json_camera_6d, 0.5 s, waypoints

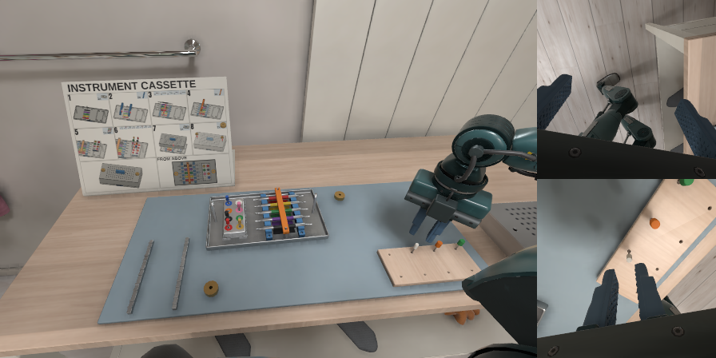R 305 104 491, 0 76 65, 79 40 -47, 19. L -487 244 218, -1 76 65, 30 -62 73, 110. Base. Camera 1309, 0 -76 -65
{"right": {"position": [0.305, 0.104, 0.491], "rotation": [0.615, -0.510, 0.602, 0.789, 0.402, -0.465], "gripper": 0.019}, "left": {"position": [-0.487, 0.244, 0.218], "rotation": [-0.953, -0.203, 0.224, 0.302, -0.616, 0.727], "gripper": 0.110}, "base": [0.000, 0.000, 0.000]}

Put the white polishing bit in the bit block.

{"right": {"position": [0.310, 0.112, 0.498], "rotation": [0.622, -0.506, 0.598, 0.783, 0.406, -0.471], "gripper": 0.019}, "left": {"position": [-0.487, 0.244, 0.218], "rotation": [-0.953, -0.204, 0.224, 0.302, -0.616, 0.728], "gripper": 0.110}, "base": [0.000, 0.000, 0.000]}
